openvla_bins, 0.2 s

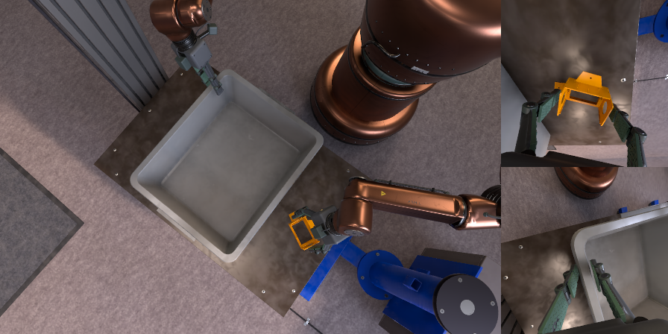R -119 -262 928, 29 41 87, 73 49 -48, 30. L 179 214 939, -29 33 90, 45 88 -18, 106. Camera 1485, 0 -20 -98

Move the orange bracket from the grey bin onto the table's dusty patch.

124 122 115 128 128 128 95 136 118 97 128 128 128 222
